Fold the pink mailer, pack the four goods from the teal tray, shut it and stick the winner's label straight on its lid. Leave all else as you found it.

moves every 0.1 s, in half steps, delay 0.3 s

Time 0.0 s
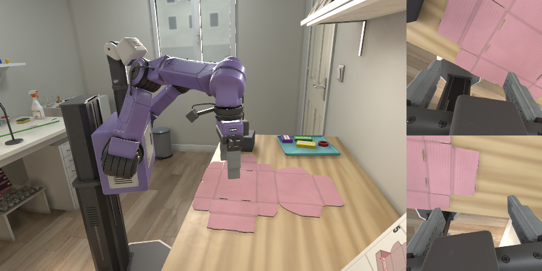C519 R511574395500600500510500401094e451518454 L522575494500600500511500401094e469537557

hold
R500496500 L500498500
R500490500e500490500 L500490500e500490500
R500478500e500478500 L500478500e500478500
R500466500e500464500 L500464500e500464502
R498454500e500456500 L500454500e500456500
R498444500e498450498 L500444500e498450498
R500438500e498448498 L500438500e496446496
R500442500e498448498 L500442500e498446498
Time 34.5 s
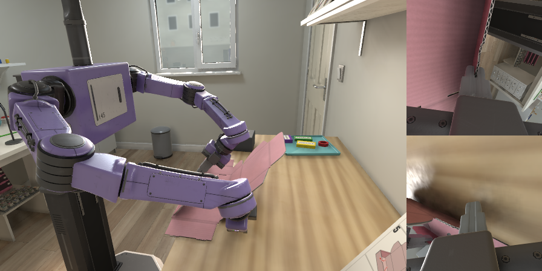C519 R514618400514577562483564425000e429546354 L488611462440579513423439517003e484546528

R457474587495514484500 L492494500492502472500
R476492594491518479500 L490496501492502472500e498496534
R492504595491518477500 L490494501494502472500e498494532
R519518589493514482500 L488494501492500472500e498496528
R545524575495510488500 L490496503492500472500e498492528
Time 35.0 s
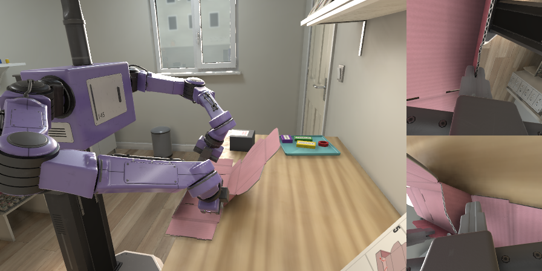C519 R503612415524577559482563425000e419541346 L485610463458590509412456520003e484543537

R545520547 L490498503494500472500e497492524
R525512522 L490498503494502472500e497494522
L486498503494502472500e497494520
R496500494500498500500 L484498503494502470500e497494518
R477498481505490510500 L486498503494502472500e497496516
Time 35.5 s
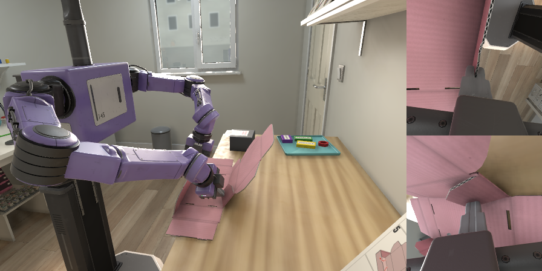C519 R508616431537577553482561423000e429541353 L483609463479598504404479521003e484541543

R456496467509482519500 L488498503494502474500e497500512
R439494454512478525500 L492500502497502482500e498500508
R434490444512478525500 L496500500498500492500
R443492423509484517500
R452492407
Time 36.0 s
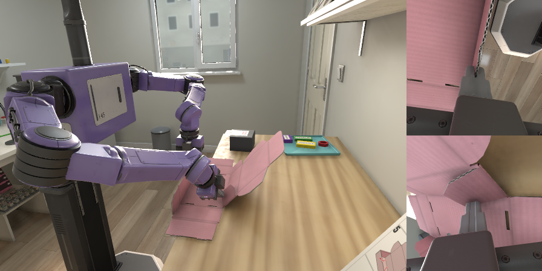C519 R504616428528577557483562424000e424542350 L480609464501600499402502522003e483541547

R444494405e422490463 L500500500
R427492416500498502500e410490463
R408492436
R397494452
R389498481
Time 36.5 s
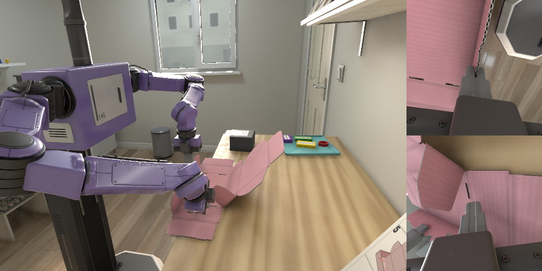C519 R489614408515576563483565426000e409541342 L480609464503600499402503522003e483540547

R388504509
R404512540
R435518558
R488518561500498500500
R535518554
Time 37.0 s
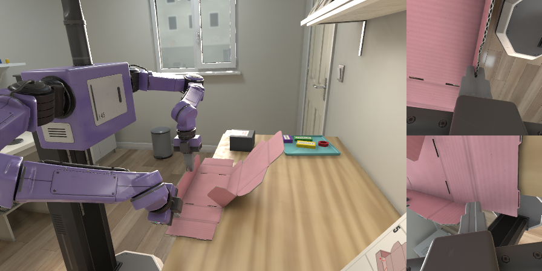C519 R467613403515577563483564425000e389536337 L480609464503600499402503522003e483540547

R572512538e579526513
R586508529e583526519
R588504535e586526525
R583500549500500500500
R562500564
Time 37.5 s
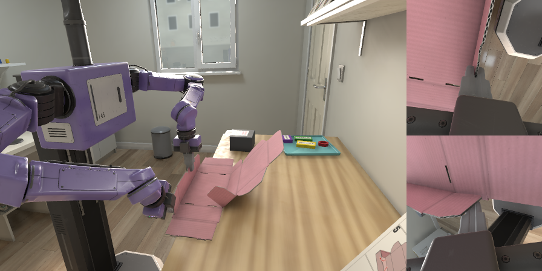C519 R472617415514577563484564425000e400540339 L480609464503600499402503521003e483540547

R537498574
R495496578
R464492574
R461492550
R477494523
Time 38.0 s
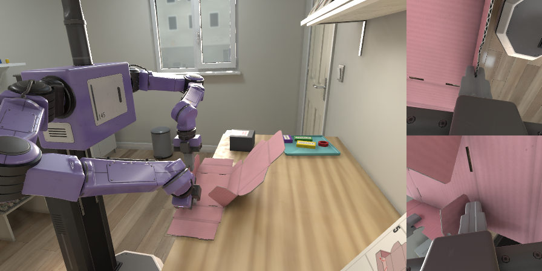C519 R484618427514577563484564425000e416543345 L480609464503600499402503521003e483540547

hold
R500500496e494508498
R514502473
R525502444
R525498422
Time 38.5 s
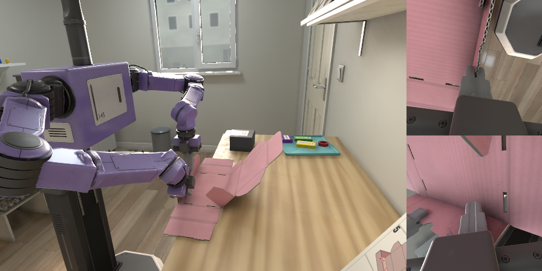C519 R479616436514577563484564425000e417542345 L480609464503600499403503522003e483540547

R513494417
R499488416
R491486420
R491488444
hold
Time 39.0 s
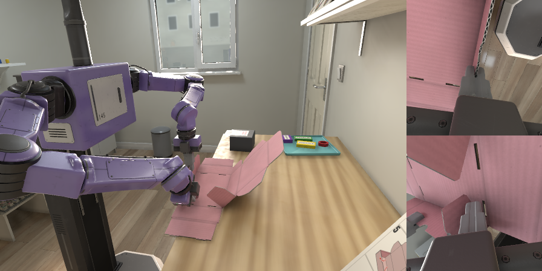C519 R482616422514577563484564425000e410541342 L480609464503600499402503522003e483541547

hold
hold
hold
hold
R499468482486500501540e488488495
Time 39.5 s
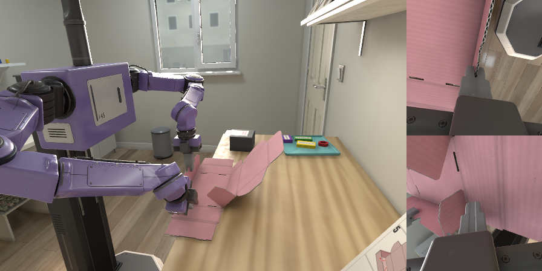C519 R481614413514577563484564425000e406540341 L480609464503600499402503522003e483541547

R500436466472500502540
R510418461462500500540
R520428473460500500537
R538444492460500500500
R552458505458500503500
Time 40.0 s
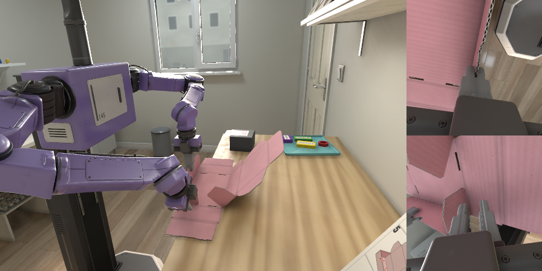C519 R481607410514582555484556419042e404535340 L480609464503600499402503522003e483540547

R561466514458500503500
R563470518458500501500
R563472520458502501500e594468554
R562480524460502500500
R550504535470500500500
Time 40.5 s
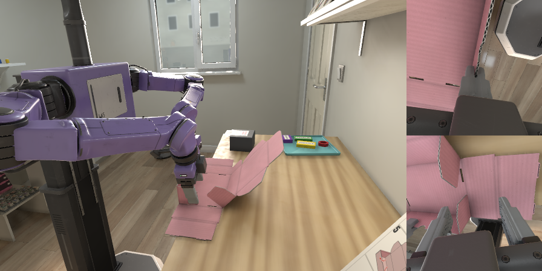C519 R491596409513596526483528406070e420527346 L480609464503600499402503522003e483540547

R537530544482500499500
R520532535
hold
R500504502
hold
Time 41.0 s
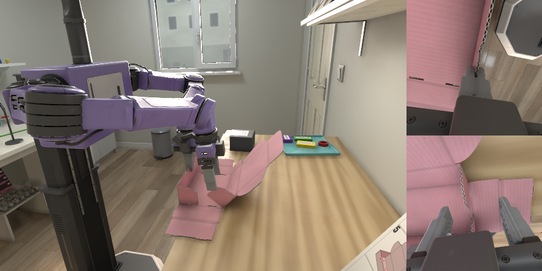C519 R503596416512599503483505402070e437524359 L480609464503600499402503522003e483540547

hold
R502518502
R504536504498498498500
R506550504
R506550506500498496500
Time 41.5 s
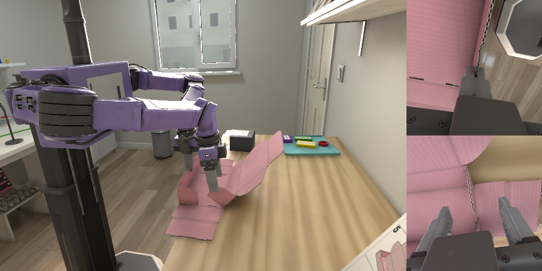C519 R503598417513599503482505402070e437524359 L480609464503600499402503522003e483540547

R506550504500500496500e506528508
R504546504e504528506
R504532502
R502514502500500498500
hold
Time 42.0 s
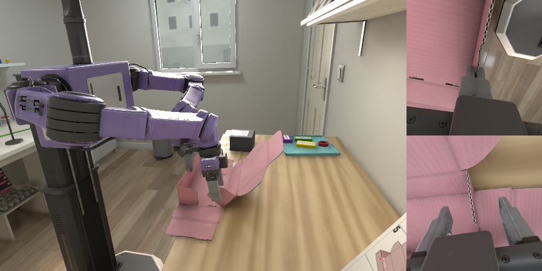C519 R504608418515599502483504401070e439530361 L480609464503600499402503522003e483540547

hold
hold
R500500500500500500460
R500500500500500500460
R500500500500500500460
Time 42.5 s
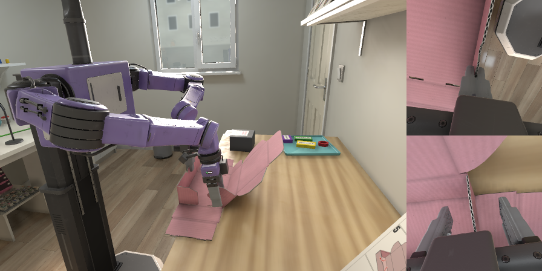C519 R505611418516599502483505402070e440531361 L480609464503600499402503522003e483540547

R498500500500500500470
hold
hold
hold
hold
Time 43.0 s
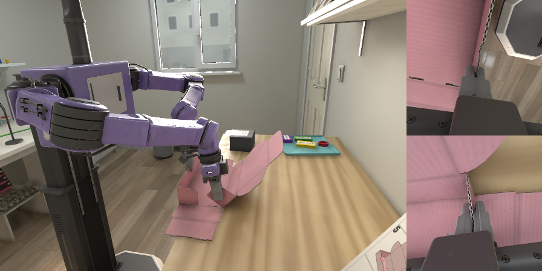C519 R505611418516599502483505402007e439531361 L480609464503600499402503522003e483540547

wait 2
R498502502496502494500
R494504504489508483500
R493506508484514471500
R489506509482518465500e502496502
R489508509482518463500e506504508
R488508507484516463500e506510508
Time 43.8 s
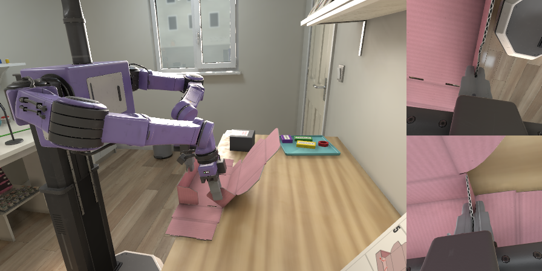C519 R504612419528596494478500403006e439529361 L480609464503600499402503522003e483540547

R488508507486514463500
R490510505488512463500
R490510505488512465500
R492510504490510465500
R492512504492508468500
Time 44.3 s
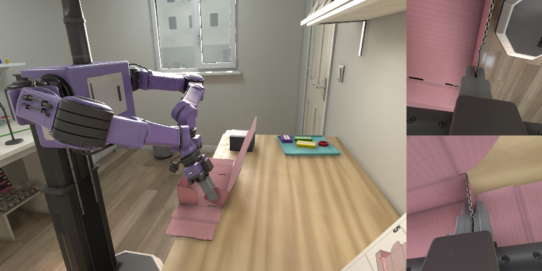C519 R501613420551583479466497406007e441531363 L480609464503600499402503522003e483540547

R494514502494504472500
R496514500497500482500
R496512500497500490500
R498512498
hold
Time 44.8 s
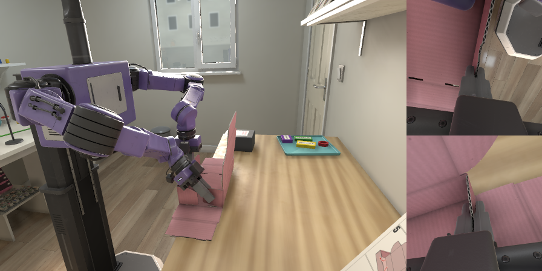C519 R500614421568567472462500408007e443536366 L480609464503600499402504522003e483540547

hold
L502498500500500500540
L502498500500500500540
L500500500500500500523
hold
L500480500
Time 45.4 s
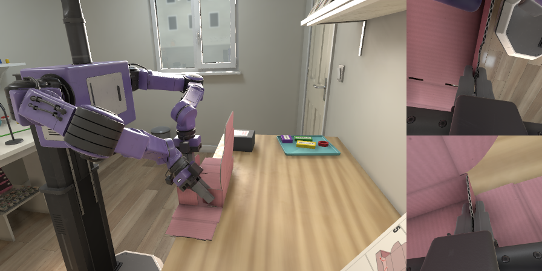C519 R500615421569567471462500408006e444536367 L480609464504600499402504522043e483540547

L500442502
L499422510500496504500e501458518
Re496512496 L497438522496486508500
L496468532495476512500
L496488540491470515500
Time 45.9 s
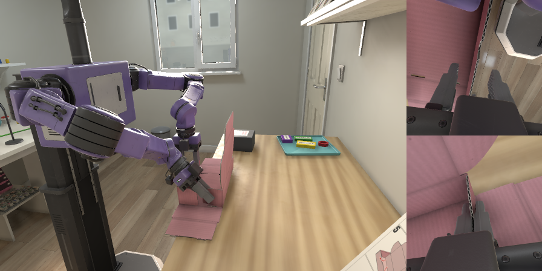C519 R500615421569567471462500408006e444536367 L480603464504600499402504522046e483535548

L497496542491468515500
L495500542491466517500
L494500540491468517500
L496500536491468515500
L498502534493470514500
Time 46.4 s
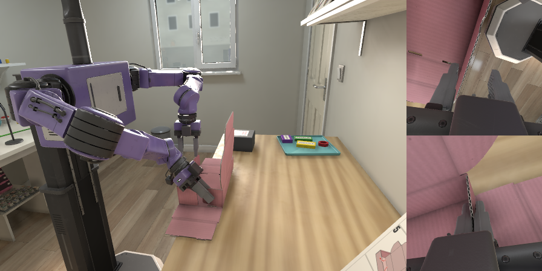C519 R500615421568567471462500408006e443537366 L479596472495600493400495502046e479534561

L498504532493470514500
L498504530493470514500
L498506530491470515500
L500506530491468517500e461510546
L502508528491466517500
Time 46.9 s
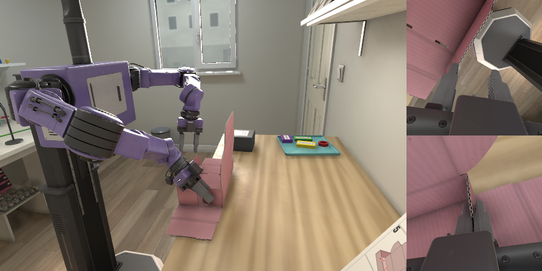C519 R500615421568567471461500408006e443537366 L478597480487598484404483479046e472534573

L502510526491466517500
L502510526491464517500
L500512526489464517500
L502512526489462517500
L503514524489462519500
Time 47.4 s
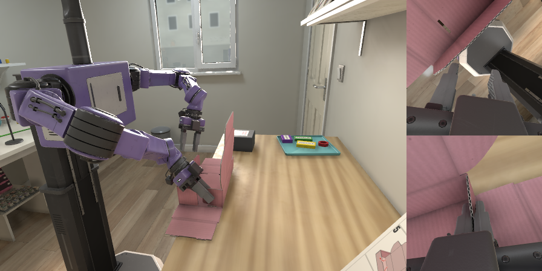C519 R500615421568567471461500408006e443537366 L477598487480594472415470457046e463535582

L503516522489462519500
L505516522489462519500
L503516520489464517500
L505516520491464517500
L505514518491466515500
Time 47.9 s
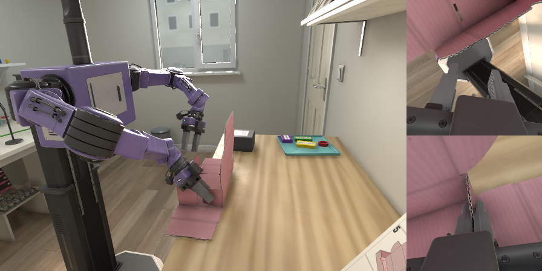C519 R500615421568567471461500408006e443537366 L478601493478588458436455438046e453534590

L505514518491466517500
L505514518491466517500
L505516518491466517500
L505516518491466515500
L505512516491472513500
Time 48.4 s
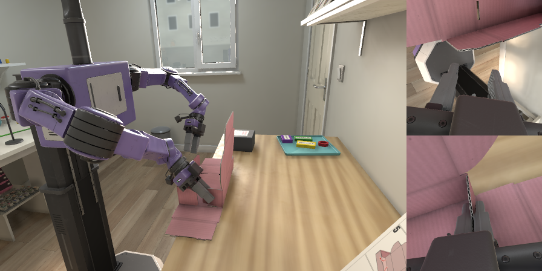C519 R500615421568567471461500408006e443537366 L479605498481581445464442427046e445533594

hold
L502502504498494502500
hold
hold
hold
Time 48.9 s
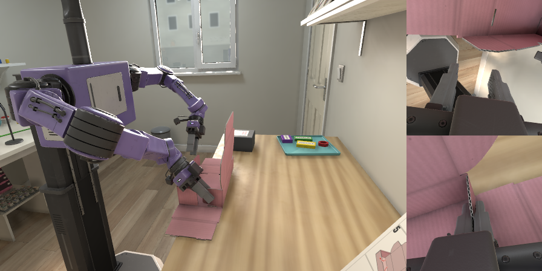C519 R500615421568567471461500408006e443537366 L479607501485576437483435426046e441532597

L502500498
L502506494500500502460
L503534480500500502460
L508562463500500500460
L529560454e560536464
L555536453e560536460
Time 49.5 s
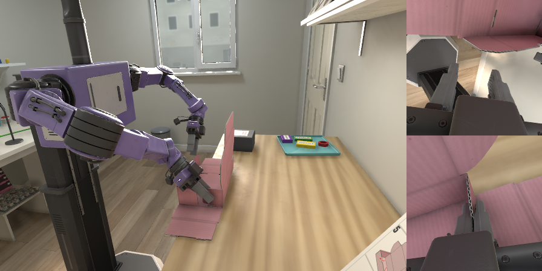C519 R500615421568567471461500408006e443537366 L479609500485576437483436425046e442533596

L567514448500498500471
L564506440
L558504428
L549502419
L525500418
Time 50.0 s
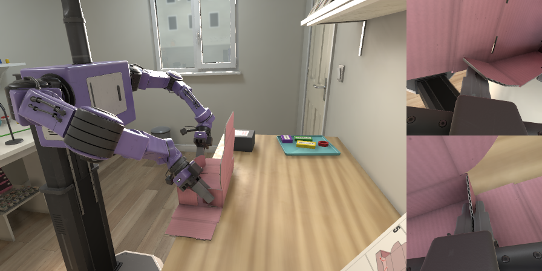C519 R500615421568567471461500408006e443537366 L490617489485576437483435426000e456541587

L493498424
L458496438e519508477
L437492454e505506492
L448492473
L471496488
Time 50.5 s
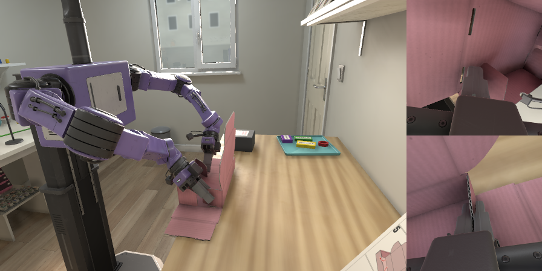C519 R500615421569567471461500408007e443537366 L493617472485577437483436425000e467544576

hold
L504502506
L534502530
L564500560
L574492588
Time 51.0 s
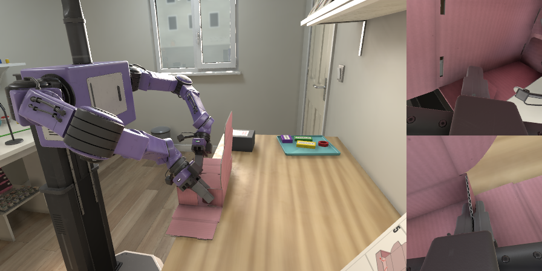C519 R500615422569567472462500407006e443537366 L486616469486576437483435426000e466544576

L566486602
L572484596e472488530
L587486581e491500509
L606492558
L615496539
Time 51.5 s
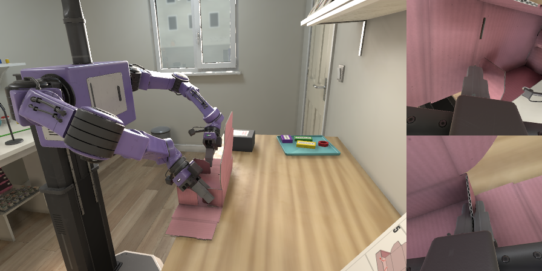C519 R500615422569567471462500408006e443537366 L500614487486576437483435426000e461540583

L621502509
L617510481
L593520448
L560526432e545528421
L502520438
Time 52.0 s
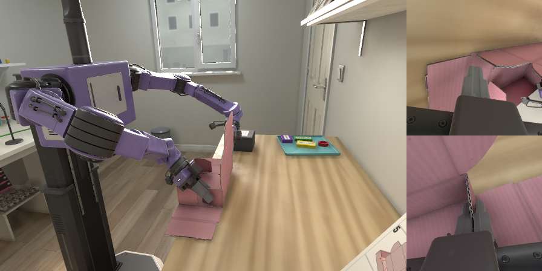C519 R500615422568567471461500408006e443537366 L527614493485576437483435426000e469543574

L453510457
L418504477
L407504484500498496500
L410506471499492490500e467488550
L417506451499486482500e472494538
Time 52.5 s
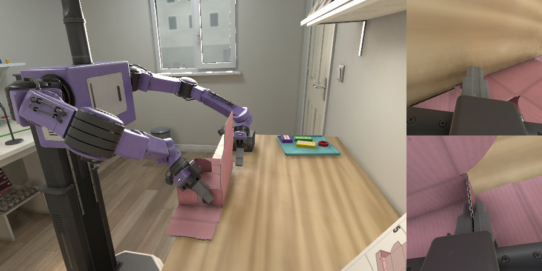C519 R500615422569567471461500408006e443537367 L525616483486576437483435425000e472545568

L432506432499482476500
R500510496 L453504421499480476500
L495496414499486482500
L529494416499490488500
L538494442
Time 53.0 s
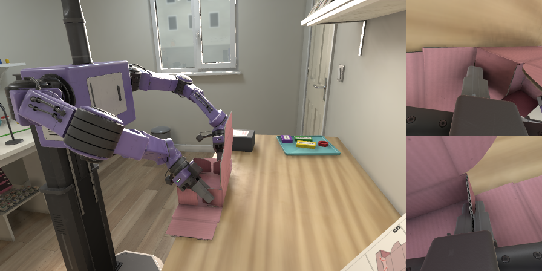C519 R500615422569567471462500408006e443537366 L508618473503577436483438424000e468543575

hold
hold
hold
hold
hold
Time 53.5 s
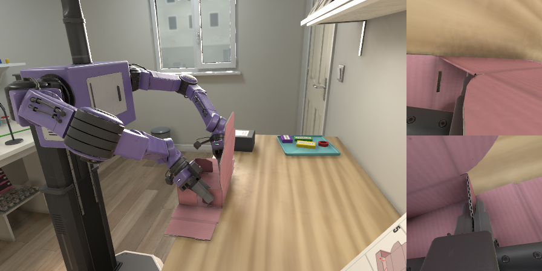C519 R500615421568567471461500408006e443537366 L512617462510577436483438423000e474543567

hold
hold
L504502500
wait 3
L495498518503508510500e493504510
L484494539501518522500
L480490559502524530500
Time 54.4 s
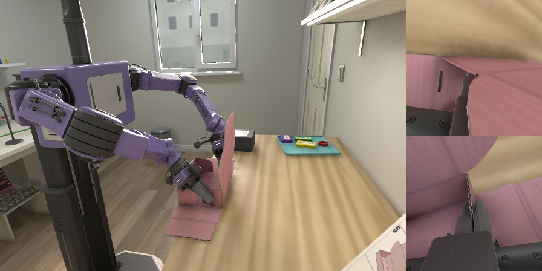C519 R500615421568567471461500408007e443537366 L512617462510577436483438423000e474543567

L480486567500524528500
L495488580499516520500
L504492592497508510500
L500492594488498503500
L485488587480494499500
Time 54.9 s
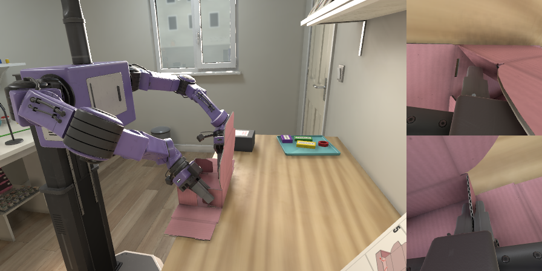C519 R500615421569567471461500408007e443537366 L509615472489577437483436425000e470543572

L469482576470490498500
L458480567464488498500
L450482559460486498500
L445484555460486500500
L441492550460490502500
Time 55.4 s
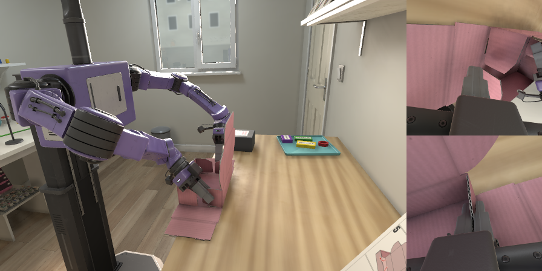C519 R500615421569567471461500408007e443537366 L506612492490568427485427434000e455540588

L434502542460494506500
L428518530460500508500
L429534522461502510500
L451560511464500508500
L478586499468498506500e526574470
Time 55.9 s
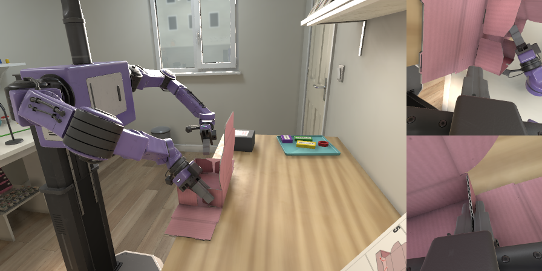C519 R500615421569567471461500408007e443537366 L492610503496542410491410458000e441537596

L497606490472496506500e533600454
L503606488474494506500
L504574492
L502536496
L502510498500498500500
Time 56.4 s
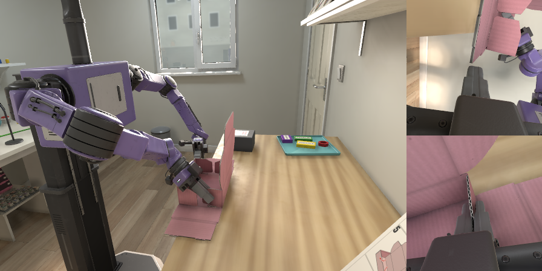C519 R500615421569567471461500408006e443537366 L484626505495518402496402483000e446553589

L500502500
L502500500500500500500
L502500500
hold
L504500498500498500533
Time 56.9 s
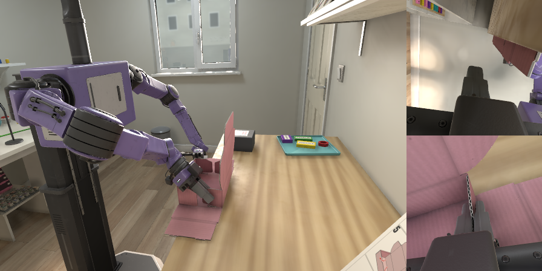C519 R500615421569567471461500408006e443537366 L484633504497512401497401488000e447558586

L519500491500490500500
L535500482498480498500
L548502473498474498500
L548502473498474498500
L535500482498482498500
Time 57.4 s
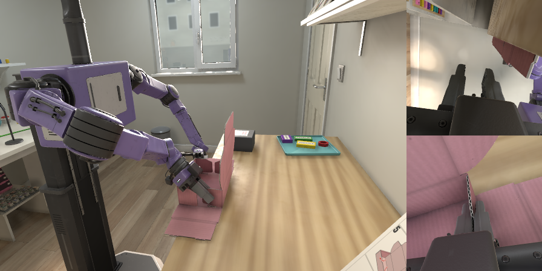C519 R500615421569567471461500408006e443537366 L487633503502512401497401488033e447558586

L517496491500490498500
L504472498504498498500
L500446498508502500500
L498428494512504499500
L499426490516508499500
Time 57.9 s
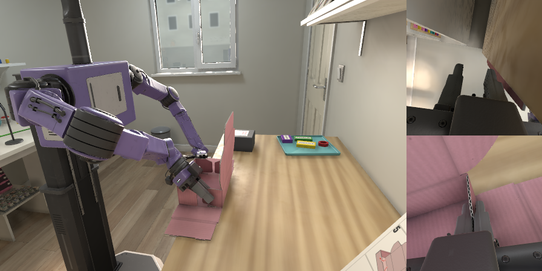C519 R500615421569567471461500408006e443537366 L494633499514511402497401489033e447559586

L497430484524512497500
L497436476530516496500
L494440468534518494500
L494446462536518494500
L495454454536516492500
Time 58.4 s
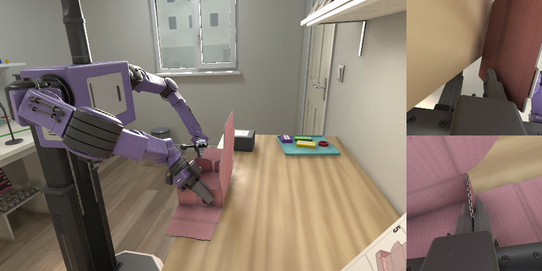C519 R500615421569567472461501408007e443537366 L493618497509523403495403476033e445545593

L497464450533512490500
L500478462522508493500
L501488480510504495500
hold
L500500500500500500500
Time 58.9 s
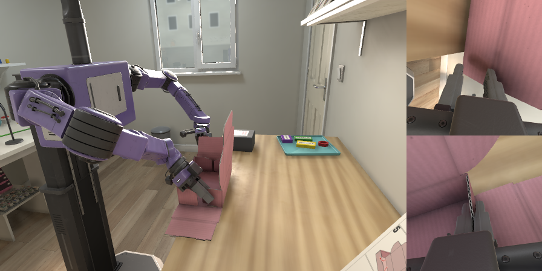C519 R500615421569567472461501408007e443537366 L491607487500550413484414451033e447538593

hold
hold
L509512523500502500500
L519520547
L540516558504504498500
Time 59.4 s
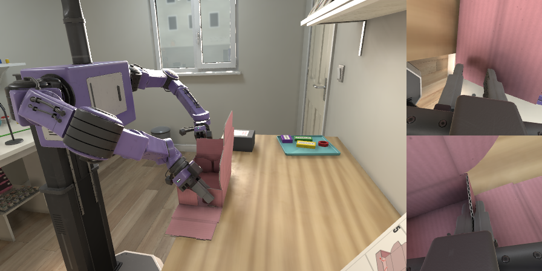C519 R500615421569567472461500408007e443537366 L491606486500550414483415450033e448538593

L555500547510506493500
L578480527515506489500e517498491
L589468511521506487500e529498484
L589462488529506484500e543496475
L578462471535504480500
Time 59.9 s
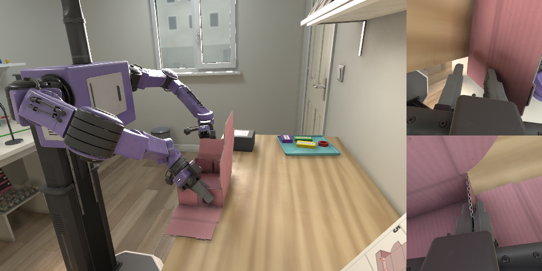C519 R500615422568567471461500408006e443537366 L500607496499554416478418447033e448537593

L551464451537500478500
L524470438537498476500
L502478430531496476500
L491490426524494474500
L488502431518492475500e536496468
